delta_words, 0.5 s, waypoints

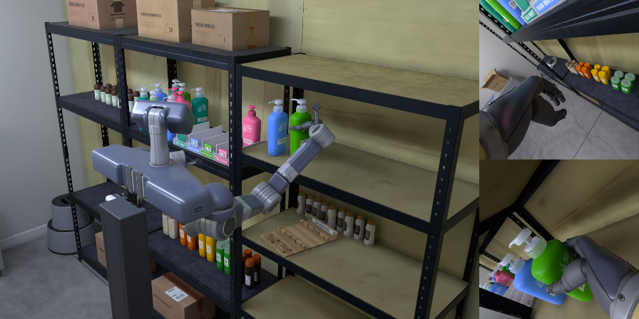R 244 584 1851, -64 22 73, 75 0 66, 82, tips 14 0 125, 20 97 125, 3 98 126, -13 97 122, -28 94 107. L -285 949 2030, -1 100 6, 28 6 -96, 12, tips 15 -33 124, 24 -60 125, 6 -60 125, -10 -40 66, -21 -39 60. Base. Camera 1139, 0 37 93, 100 0 0

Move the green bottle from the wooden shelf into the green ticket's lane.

R right 16 up 6 near 47 cw 31 close 15t505544495i500475501m500488500r501493501l500500500 L right 0 tipaway 0 open 1t500500500i500501500m500500500r500499499l500500500 B500500500
